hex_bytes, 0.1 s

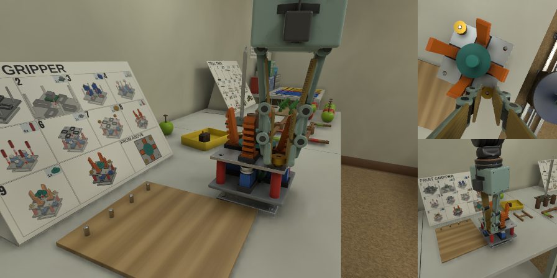R 124 147 397, 0 100 0, 98 0 -21, 24. Base. Camera 278, 1 31 95, 100 -2 0

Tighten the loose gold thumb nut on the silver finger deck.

8008008007FF8019FCFFE800800800
